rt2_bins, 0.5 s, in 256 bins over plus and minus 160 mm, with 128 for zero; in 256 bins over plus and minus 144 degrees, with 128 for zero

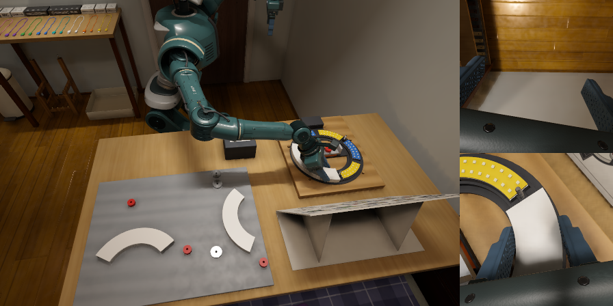R 594 -515 51, 61 -14 -78, -21 -98 1, 49. L 389 150 266, 0 0 -100, 0 100 0, 110. Base. Camera 277 -1088 792, -3 65 -76, 100 6 1

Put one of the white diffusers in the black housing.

0 127 128 125 129 128 128 164 128 128 128 128 128 128 0 128 128 128
